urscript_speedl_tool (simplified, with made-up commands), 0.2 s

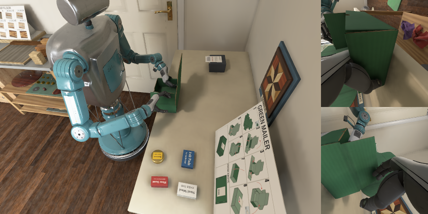R -32 708 651, 74 62 26, 19 -57 80, 65, tips 15 7 124, 21 86 125, 4 87 126. L 26 796 908, 74 67 -9, 12 0 99, 4, tips 14 -38 123, 22 -56 124, 4 -58 124. Base. Camera 1561, -7 74 66, 100 10 0

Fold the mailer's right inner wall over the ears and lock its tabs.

right: speedl(in_tool([0.071, 0.070, 0.087, 0.11, -0.20, -0.19]), a=5)
right: rq_move(82)
right: set_thumb([0.000, 0.000, 0.000])
right: set_index([0.000, 0.000, 0.000])
right: set_middle([0.000, 0.000, 0.000])
left: speedl(in_tool([0.000, 0.000, 0.000, 0.00, 0.00, 0.00]), a=5)
left: rq_move(254)
left: set_thumb([0.000, 0.000, 0.000])
left: set_index([0.000, 0.000, 0.000])
left: set_middle([0.000, 0.000, 0.000])
set_base([0.000, 0.000, 0.00])
